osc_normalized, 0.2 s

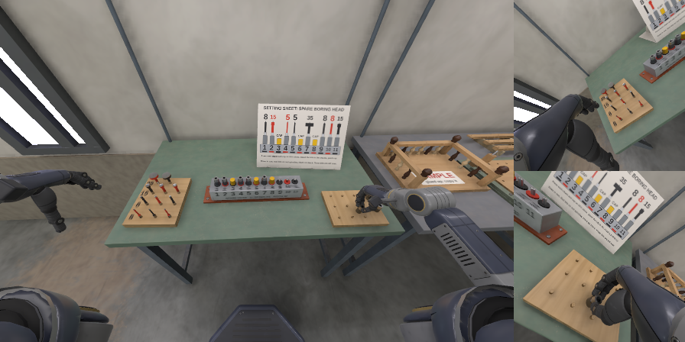R 464 -399 58, 0 1 -100, 100 4 0, 10, tips 15 34 124, 24 58 125, 6 60 125, -10 41 62, -21 40 55. L 349 437 255, 0 0 -100, -100 0 0, 96, tips 15 12 123, 21 -106 124, 4 -106 125, -13 -107 122, -28 -104 102. Base. Head 0 46. Camera 113 0 615, 70 0 -72, 0 -100 0

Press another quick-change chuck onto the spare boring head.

[0.001, -0.002, 0.147, 0.000, 0.000, 0.000, 1.00, 0.000, 0.000, 0.000, 0.000, 0.000, 0.000, 0.000, 0.000, 0.000, 0.000, 0.000, -0.011, 0.000, 0.000, 0.000, 0.000, 0.000, 0.000, 0.000, 0.000, 0.000, -1.00, 0.000, 0.000, 0.000, 0.000, 0.000, 0.000, 0.000, 0.000, 0.000, 0.000, 0.000, 0.000, 0.000, 0.000, 0.000, 0.000, 0.000, 0.000, 0.000, 0.000]
